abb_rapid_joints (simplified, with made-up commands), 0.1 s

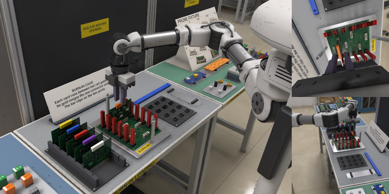R joints 25 100 -93 98 -81 85 -33, 721 214 134, 1 0 -100, -96 -27 -1, 23. Torso joints 641. Base. Camera -121 686 737, 70 -49 -52, -55 -83 5
MoveAbsJ [24.9,99.7,-93.2,97.9,-81.2,85.5,-33.0], v10, fine, tool0;
g_MoveTo 23.0;
Set_torso [640.7];
Set_base [0.0,0.0,0.0];

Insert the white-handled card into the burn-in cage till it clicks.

MoveAbsJ [21.7,101.3,-91.9,100.4,-79.6,86.2,-27.2], v300, fine, tool0;
